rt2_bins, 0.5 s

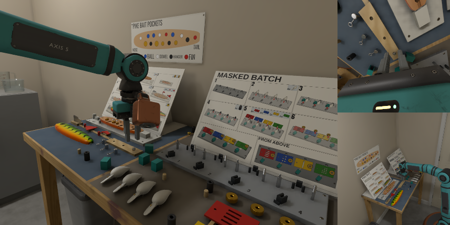R 355 -592 52, 0 0 -100, 43 -90 0, 23. Base. Camera -267 -637 300, 96 -11 -26, -11 -99 3

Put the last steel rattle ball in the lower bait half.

0 123 126 122 128 128 128 202 128 128 128
